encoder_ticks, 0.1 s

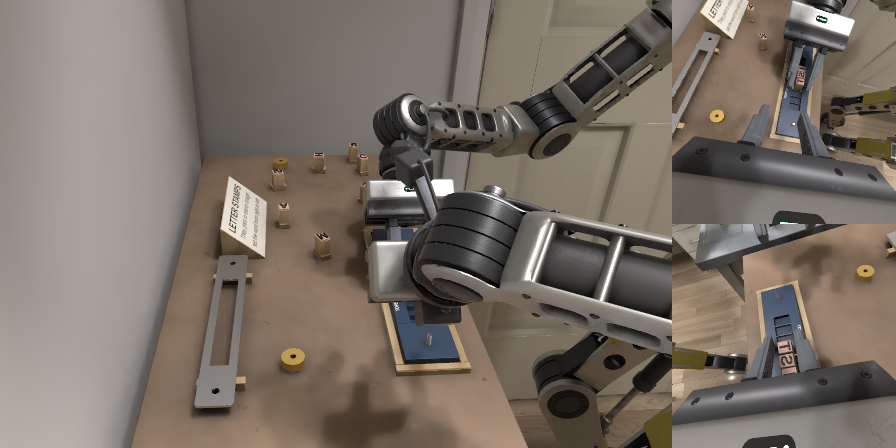R joints 40 -1 -40 74 -114 81 -59, 442 123 39, -15 72 -68, 98 20 0, 28. L joints 59 70 -68 99 -61 58 -64, 450 234 107, 15 -70 -70, -98 -21 0, 40. Torso joints 387. Base. Camera 473 725 468, 10 -85 -51, -99 -13 2
2502,2036,1590,2886,745,2966,1378,28,2722,2845,1270,3177,1358,2708,1319,40,387,0,0,2048

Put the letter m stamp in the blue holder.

2508,2037,1591,2897,748,2974,1390,28,2724,2845,1262,3198,1328,2672,1375,40,387,0,0,2048
